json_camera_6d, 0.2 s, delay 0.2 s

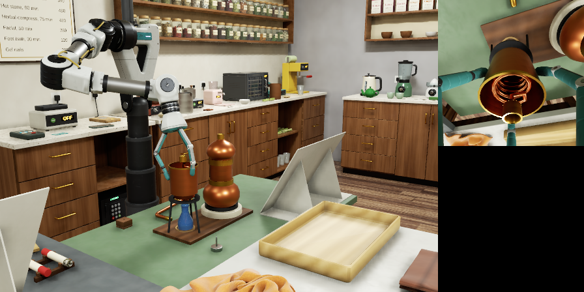R -115 91 1402, 20 98 -4, 98 -20 10, 89, tips 0 -51 199, 46 27 199, -42 25 200. Base. Camera 1292, -1 -98 -20
{"arm": {"position": [-0.115, 0.091, 1.402], "rotation": [-0.086, 0.060, 0.995, 0.975, -0.199, 0.096], "gripper": 0.089, "thumb": [0.000, -0.051, 0.199], "index": [0.046, 0.027, 0.199], "middle": [-0.042, 0.025, 0.200]}, "base": [0.000, 0.000, 0.000]}

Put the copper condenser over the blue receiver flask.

{"arm": {"position": [-0.115, 0.107, 1.407], "rotation": [-0.085, 0.060, 0.995, 0.975, -0.199, 0.096], "gripper": 0.074, "thumb": [0.001, -0.018, 0.194], "index": [0.003, -0.001, 0.188], "middle": [-0.006, 0.003, 0.191]}, "base": [0.000, 0.000, 0.000]}
